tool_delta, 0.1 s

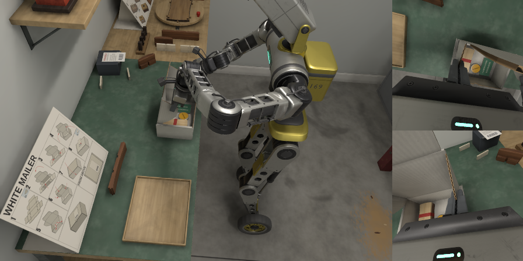R -38 924 1069, -82 56 9, 11 1 99, 2. L -61 898 858, -32 95 2, 8 0 100, 2. Base. Camera 1082, 3 77 64, 100 -4 0

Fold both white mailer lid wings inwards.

R487496500494513506498 L486503505501513491498 B500500500
